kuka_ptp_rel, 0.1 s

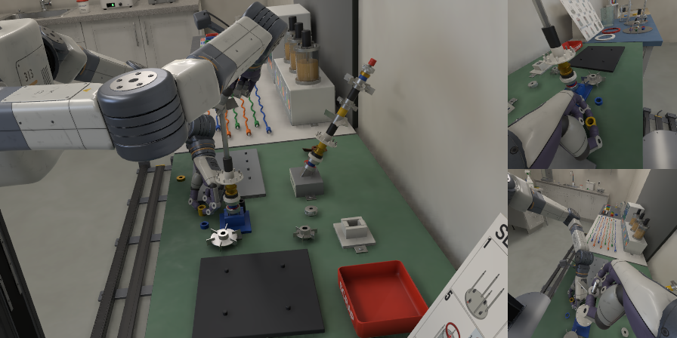R joints 93 27 -84 86 130 -72 -20, 468 19 286, -45 5 -89, 9 100 1, 9, tips 18 30 107, 18 62 108, 6 45 63, -10 43 56, -22 41 51. L joints 44 52 -75 112 80 -40 6, 394 76 5, -34 -30 -89, -64 76 0, 7, tips 18 -31 106, 18 -62 108, 6 -44 64, -10 -41 57, -21 -41 51. Torso joints 652. Camera 491 -976 612, 3 90 -43, 99 -8 -9

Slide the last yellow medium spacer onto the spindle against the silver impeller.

R: PTP_REL {A1 -1.77, A2 0.26, A3 -0.36, A4 0.53, A5 -1.25, A6 1.06, A7 -0.71}
R: GRIP(0.0)
L: GRIP(0.0)
